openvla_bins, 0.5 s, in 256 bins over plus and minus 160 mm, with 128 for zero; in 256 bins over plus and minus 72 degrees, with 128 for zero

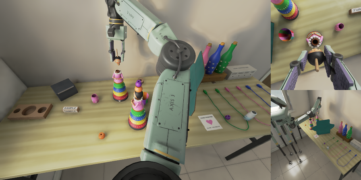R -92 -168 586, -6 83 56, -98 -15 12, 37. Base. Camera 547, 0 -72 -69

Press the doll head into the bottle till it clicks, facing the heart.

126 136 122 128 128 128 56 128 128 128
